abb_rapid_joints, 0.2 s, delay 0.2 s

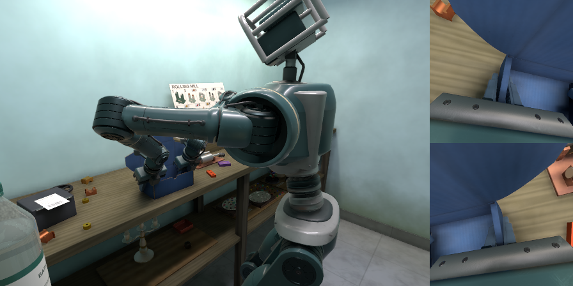R joints 92 17 -118 106 -128 77 -61, 478 -75 21, 51 -18 -84, -31 -95 1, 9. L joints 97 30 -126 104 46 -43 83, 531 95 23, 54 -18 -82, -31 -95 0, 17. Torso joints 408. Base. Camera -116 735 449, 45 -85 -27, -89 -46 0
T_ROB_R: MoveAbsJ [91.7,17.2,-118.1,105.6,-127.9,76.9,-61.3], vmax, fine, tool0;
T_ROB_R: g_MoveTo 9.0;
T_ROB_L: MoveAbsJ [96.9,29.5,-125.8,103.8,46.1,-43.5,82.5], vmax, fine, tool0;
T_ROB_L: g_MoveTo 16.8;
Set_torso [408.4];
Set_base [0.0,0.0,0.0];

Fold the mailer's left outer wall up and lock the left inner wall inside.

T_ROB_R: MoveAbsJ [90.2,15.7,-119.9,104.4,-131.2,77.2,-59.3], vmax, fine, tool0;
T_ROB_R: g_MoveTo 0.0;
T_ROB_L: MoveAbsJ [94.6,28.8,-126.0,101.6,44.1,-42.5,83.4], vmax, fine, tool0;
T_ROB_L: g_MoveTo 23.7;
Set_torso [406.5];
Set_base [0.0,0.1,0.0];
